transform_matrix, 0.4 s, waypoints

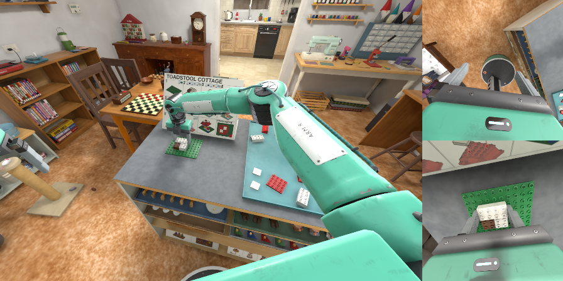R 720 2 30, 1 0 -100, -43 -90 0, 63. L 416 380 264, -1 0 -100, 39 -92 0, 110. Base. Camera 136 -16 560, 71 -16 -68, -22 -98 0
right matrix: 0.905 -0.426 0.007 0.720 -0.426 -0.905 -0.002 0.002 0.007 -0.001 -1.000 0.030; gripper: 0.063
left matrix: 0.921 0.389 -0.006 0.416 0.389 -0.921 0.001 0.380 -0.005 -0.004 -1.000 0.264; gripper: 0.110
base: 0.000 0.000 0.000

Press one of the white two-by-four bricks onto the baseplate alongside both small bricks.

right matrix: 0.905 -0.425 -0.005 0.719 -0.425 -0.905 -0.003 -0.001 -0.003 0.004 -1.000 0.028; gripper: 0.053
left matrix: 0.921 0.389 -0.006 0.416 0.389 -0.921 0.002 0.380 -0.005 -0.004 -1.000 0.264
base: 0.000 0.000 0.001
